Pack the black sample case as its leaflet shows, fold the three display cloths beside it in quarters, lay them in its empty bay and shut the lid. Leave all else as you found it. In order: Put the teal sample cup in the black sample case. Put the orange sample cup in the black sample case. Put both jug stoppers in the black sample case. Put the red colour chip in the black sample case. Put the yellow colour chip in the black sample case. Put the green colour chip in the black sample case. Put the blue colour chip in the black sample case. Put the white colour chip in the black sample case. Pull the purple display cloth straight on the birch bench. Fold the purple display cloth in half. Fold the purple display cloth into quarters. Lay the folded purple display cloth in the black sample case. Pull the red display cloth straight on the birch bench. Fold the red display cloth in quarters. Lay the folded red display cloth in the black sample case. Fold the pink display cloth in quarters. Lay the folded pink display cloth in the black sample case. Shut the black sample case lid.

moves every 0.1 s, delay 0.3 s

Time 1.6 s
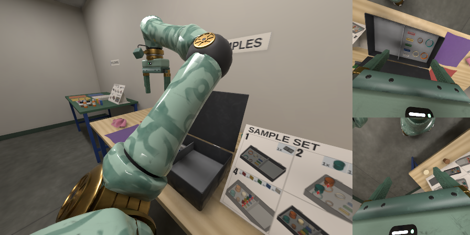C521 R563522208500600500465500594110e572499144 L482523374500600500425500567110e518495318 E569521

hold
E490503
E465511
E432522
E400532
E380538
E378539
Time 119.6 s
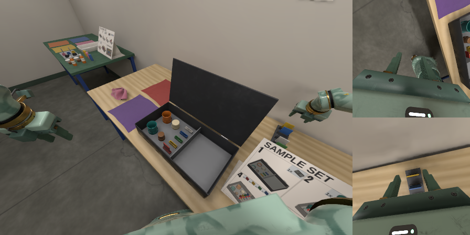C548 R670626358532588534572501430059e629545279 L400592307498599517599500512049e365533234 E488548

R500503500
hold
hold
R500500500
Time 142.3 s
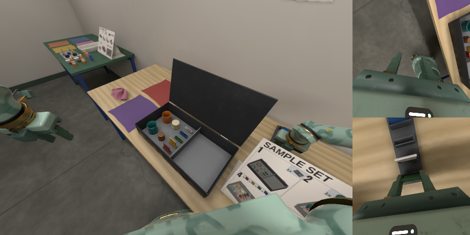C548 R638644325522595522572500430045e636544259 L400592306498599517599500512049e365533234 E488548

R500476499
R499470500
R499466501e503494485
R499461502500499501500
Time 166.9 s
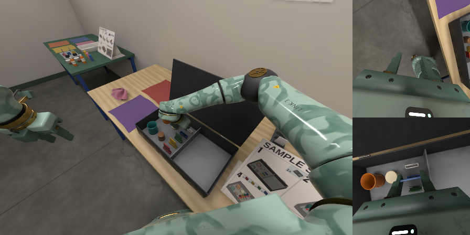C548 R514630350535586537572500431045e558550320 L400592307498599517599500512049e365534234 E488548

hold
hold
hold
R500501500
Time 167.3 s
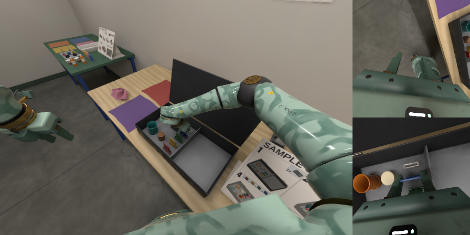C548 R514635351535587536572500430045e557552320 L400592307498599517599500512049e365534234 E488548

R500502500
R500504499
R500505499
R500505500
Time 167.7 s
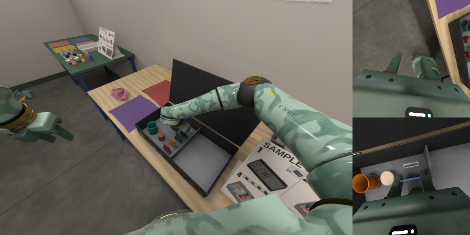C548 R514635351535587536572500430045e557553320 L400592307498599517599500512049e365534234 E488548

R499505500
R500505499
R500505499
R500505500
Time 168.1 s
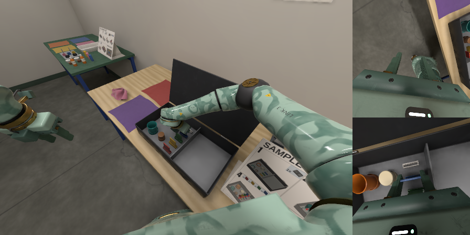C548 R514637351535587536572500430045e557555319 L400592307498599517599500512049e365534234 E488548

R500505500
R500505500
R500505500
R501505500
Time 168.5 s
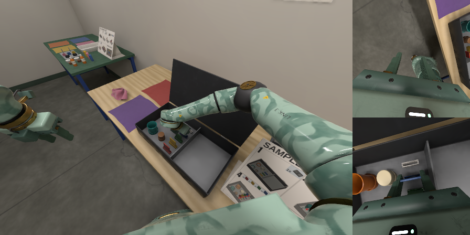C548 R514640351535587536572500430045e556556319 L400592307498599517599500512049e365534234 E488548

R501505499
R500505499
R499505499
R500505499
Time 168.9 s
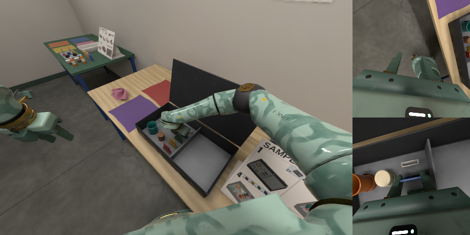C548 R514642351535587536572500430045e556558318 L400592307498599517599500512049e365534234 E488548

R500505499
R500505499
R499505499
R500499500
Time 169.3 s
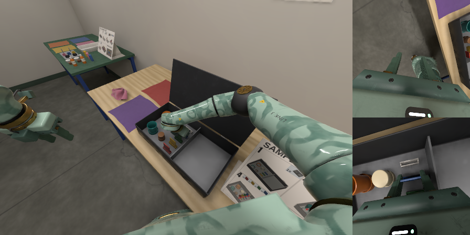C548 R514645351535586536572500430045e555560318 L400592307498599517599500512049e365534234 E488548

R500499499
hold
hold
hold
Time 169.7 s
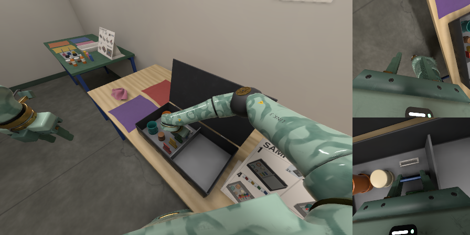C548 R514645351535587536572500430045e555560318 L400592307498599517599500512049e365534234 E488548

hold
R500500500500500500514
R499500499
hold
R500499500
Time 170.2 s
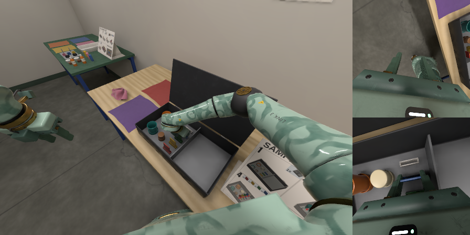C548 R514645351535586536572500430052e555560318 L400592307498599517599500512049e365534234 E488548

hold
hold
hold
R501497500
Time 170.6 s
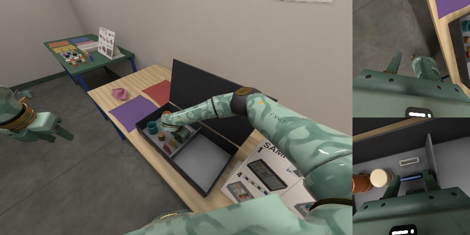C548 R514645351535586536572500430059e555560318 L400592307498599517599500512049e365534234 E488548

R502494500e500492502
R501490499e499487503
R500486499e500485503
R500480499
R500474500500499499500
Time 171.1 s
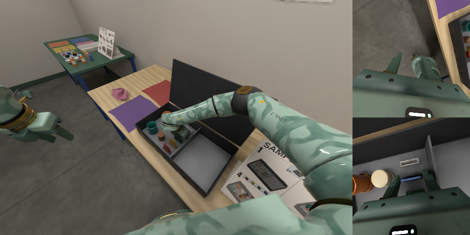C548 R514644351535586536572500430059e555557319 L400592307498599517599500512049e365534234 E488548

R499468499500498499500
R498462498501497499500
R497458497501496499500
R497455496500494499500
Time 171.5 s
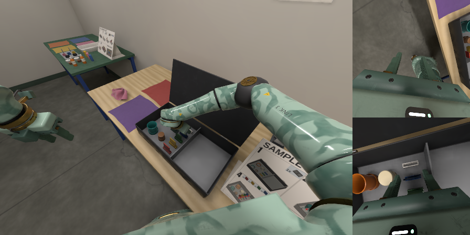C548 R514634351535586537573500431059e556549320 L400592307498599517599500512049e365534234 E488548

R496451494500492499500
R496449494501490499500
R496449493501489499500
R497449492500487499500
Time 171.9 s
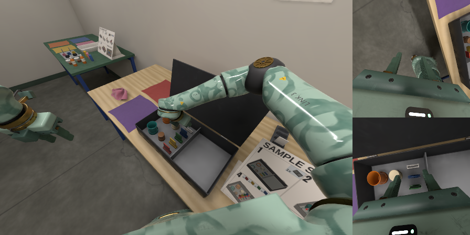C548 R512616349532586541578500437059e560535321 L400592307498599517599500512049e365534234 E488548

R498450491499486499500
R500451492500486500500
R504454493500487500500
R510457493500489500500
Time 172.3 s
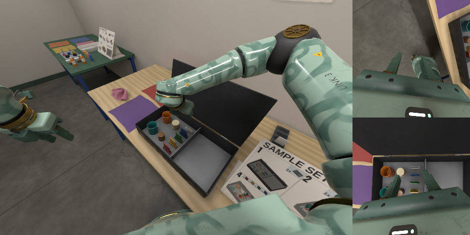C548 R511594346525585547588500453059e565519318 L400592307498599517599500512049e365534234 E488548

R519462495499491500500
R527467496499493500500
R535473498500496499500
R542477499500498499500
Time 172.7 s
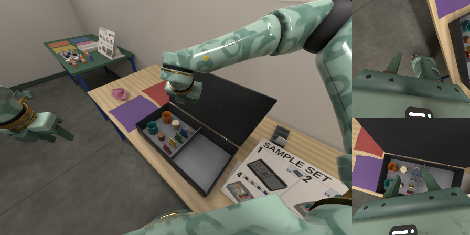C548 R514574343516585551595500470059e577509312 L400592307498599517599500512049e365534234 E488548

R546479499
R548480499500499500500
R548480500500499500500
R548480500
